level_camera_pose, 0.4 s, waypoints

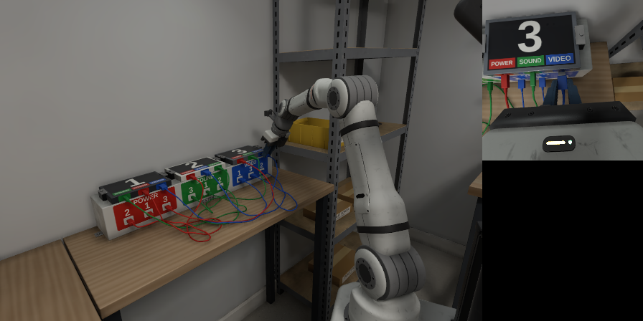R 92 350 1144, -35 85 40, 74 0 67, 18. Camera 481, -1 31 95, 100 5 0
R523588536465585540574500567018

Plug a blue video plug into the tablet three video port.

R522588538465585540574500567000
